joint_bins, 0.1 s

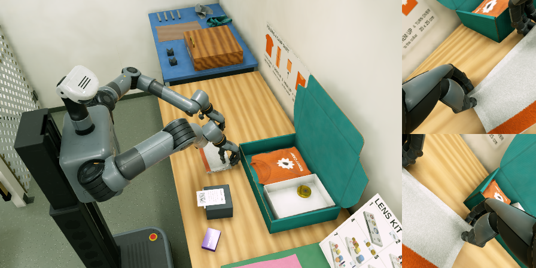R joints 111 14 -127 87 82 -42 96, 592 70 40, -16 -14 -98, 98 7 -17, 18, tips 17 29 124, 25 64 125, 6 64 124, -14 64 121. L joints 43 73 -60 106 58 -54 44, 587 287 35, -19 2 -98, -97 12 20, 19, tips 17 -29 124, 25 -64 124, 6 -64 125, -14 -65 121. Torso joints 632. Base. Camera 296 -936 1214, 13 71 -69, 97 -23 -6

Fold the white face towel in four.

126 133 130 134 109 125 142 59 128 128 128 128 128 128 128 128 128 128 128 128 126 130 129 130 122 133 130 60 128 128 128 128 128 128 128 128 128 128 128 128 128 128 128 128
